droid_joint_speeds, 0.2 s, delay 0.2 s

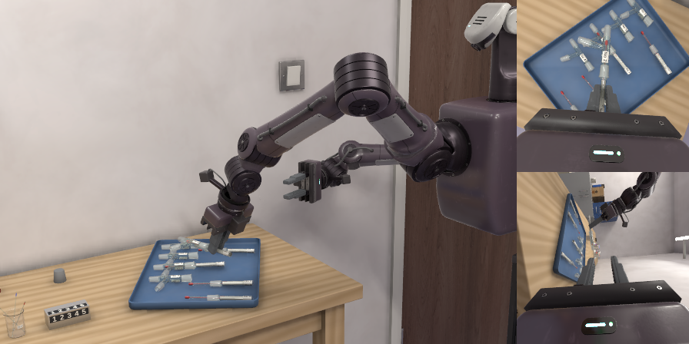R joints 68 -9 -69 42 -46 49 125, 494 293 149, -34 94 0, 0 0 100, 30. L joints 31 133 -61 117 -28 12 -62, 345 584 97, 44 13 -89, 30 -95 1, 10. Torso joints 639. Camera -916 1176 633, 84 -47 -25, -50 -87 -3

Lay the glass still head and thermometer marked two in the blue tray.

[0.00, 0.00, 0.00, 0.00, 0.00, 0.00, 0.00, 0.73, -0.11, -0.21, 0.14, -0.07, -0.43, -0.51, 1.00, 1.00, 0.000]
